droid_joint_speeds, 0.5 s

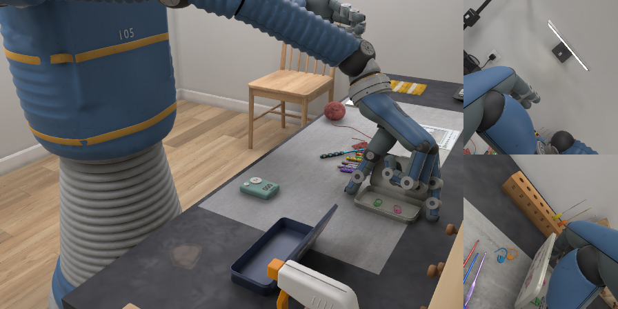R joints 94 -19 32 36 97 55 -117, 890 22 20, -2 -34 -94, 100 -7 0, 104, tips 25 -14 197, 26 162 198, 10 70 120, -18 65 107. L joints 140 54 4 143 -40 63 43, 604 245 330, 56 -82 -13, -83 -56 -4, 154, tips 26 17 196, 37 -167 199, 7 -168 200, -22 -169 194. Torso joints 220. Camera 1083 -830 524, -53 73 -44, 82 57 -2

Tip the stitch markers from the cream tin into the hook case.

[0.00, 0.00, 0.00, 0.00, 0.00, 0.00, 0.00, 0.42, 0.002, 0.002, 0.002, 0.004, -0.010, 0.002, 0.000, 0.000, 0.000, 0.000, 0.000, 0.000, 0.00, 0.00, 0.00, 0.00, 0.00, 0.00, 0.00, 0.00, 0.000, 0.000, 0.000, 0.000, 0.000, 0.000, 0.000, 0.000, 0.000, 0.000, 0.000, 0.000, 0.000]
